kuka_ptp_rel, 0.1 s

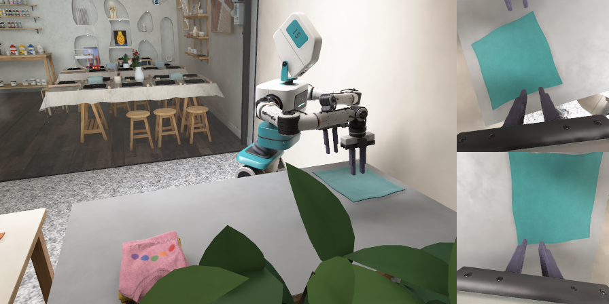R joints 95 52 -89 101 88 -87 -81, 507 -249 900, 16 3 -99, 75 64 14, 31. L joints 90 4 -83 111 78 -96 54, 353 -69 899, 24 -8 -97, -77 -62 -14, 31. Torso joints 289. Base. Camera 641 -1550 1478, -48 79 -38, 85 52 0

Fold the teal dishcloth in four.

R: PTP_REL {A1 -0.86, A2 -0.04, A3 -0.23, A4 -1.63, A5 0.12, A6 0.27, A7 -2.54}
L: PTP_REL {A1 -0.88, A2 -1.54, A3 -0.61, A4 -1.19, A5 -0.20, A6 0.20, A7 1.60}
